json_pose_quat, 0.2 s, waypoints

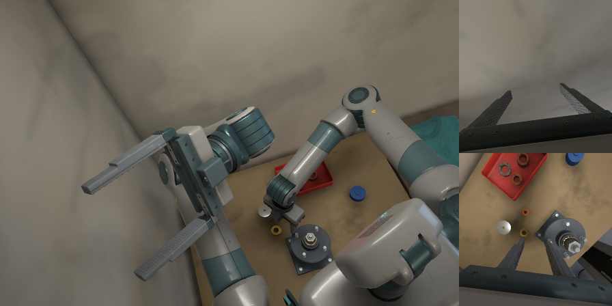R 411 5 148, -1 0 -100, -94 -33 1, 58. L 238 323 946, -36 88 30, -60 3 -80, 128. Camera -9 212 1379, 53 -12 -84, -45 -88 -16
{"right": {"position": [0.411, 0.005, 0.148], "rotation": [0.003, 0.816, -0.578, -0.001], "gripper": 0.058}, "left": {"position": [0.238, 0.323, 0.946], "rotation": [0.715, -0.588, 0.054, 0.374], "gripper": 0.128}}

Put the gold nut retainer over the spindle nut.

{"right": {"position": [0.432, 0.015, 0.117], "rotation": [0.001, 0.939, -0.343, 0.002]}}
